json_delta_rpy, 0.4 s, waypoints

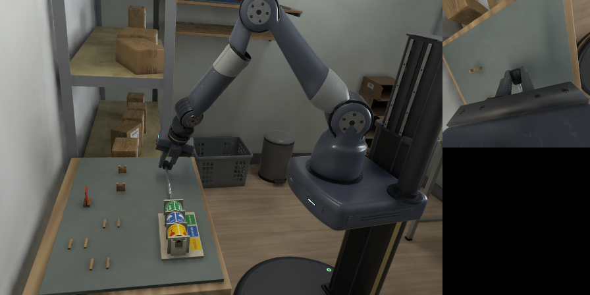R 507 -260 56, 22 -32 -92, -96 10 -26, 21. Base. Camera 698 764 625, -31 -85 -43, -95 30 9

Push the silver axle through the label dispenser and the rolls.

{"arm": {"position": {"x": -6.2, "y": 10.4, "z": -3.3}, "rotation": {"roll": 0.5, "pitch": 0.2, "yaw": 0.0}, "grip": 0.00}}
